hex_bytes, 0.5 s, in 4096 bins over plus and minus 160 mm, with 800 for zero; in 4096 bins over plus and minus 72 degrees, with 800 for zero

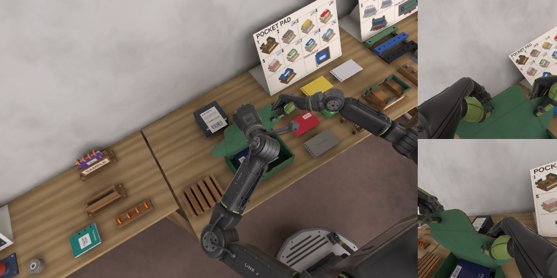R 113 902 551, -74 53 -41, -53 -8 85, 0, tips 15 39 126, 21 54 126, 4 53 125, -13 51 122, -28 53 110. L 26 803 497, -2 88 47, 37 44 -82, 2, tips 15 -38 125, 21 -56 125, 4 -52 126, -13 -52 122, -28 -54 109. Base. Camera 1070, -13 88 46, 99 15 0

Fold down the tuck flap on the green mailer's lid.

800800800800800800FF481D9357657EF74D7BA8007AE7DE8097DA7E18008008007FA8087FA80B7FC806FFF8276B37507F389B7AF80C85E7C38098317E580B8147F5800800800
